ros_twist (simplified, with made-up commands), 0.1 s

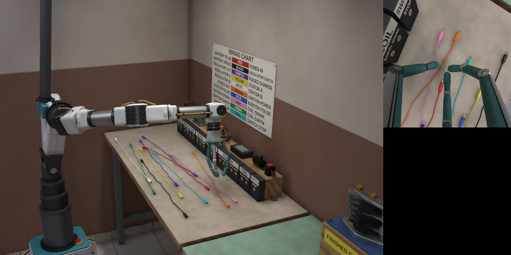R 637 -605 105, -7 -31 -95, -98 18 1, 17, tips 0 -27 200, 7 4 200, -8 5 199. Base. Camera -322 -2151 997, 44 83 -34, 88 -47 0

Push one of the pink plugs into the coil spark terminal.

twist: {linear: {x: 0.036, y: -0.100, z: -0.076}, angular: {x: -0.07, y: 0.01, z: 0.28}}
gripper: {position: 0.017}
thumb: {thumb_x: 0.000, thumb_y: 0.000, thumb_z: 0.000}
index: {index_x: 0.000, index_y: 0.000, index_z: 0.000}
middle: {middle_x: 0.000, middle_y: 0.000, middle_z: 0.000}
cmd_vel: {linear: {x: 0.000, y: 0.000}, angular: {z: 0.00}}
